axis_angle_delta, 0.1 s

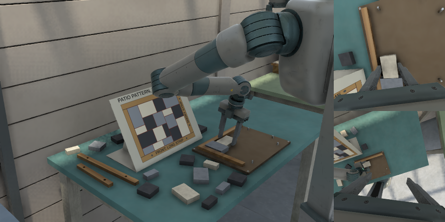R 498 -158 1358, 0 0 -100, 0 -100 0, 128. L 450 96 921, 14 7 -99, -88 -45 -16, 62. Base. Camera -786 847 1628, 87 -32 -38, -35 -94 1

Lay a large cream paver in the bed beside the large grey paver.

right position: 0.0 0.0 0.0
left position: 1.1 0.5 0.1; rotation: 0.49 -0.87 0.04 1.4
base: 0.0 0.0 0.0
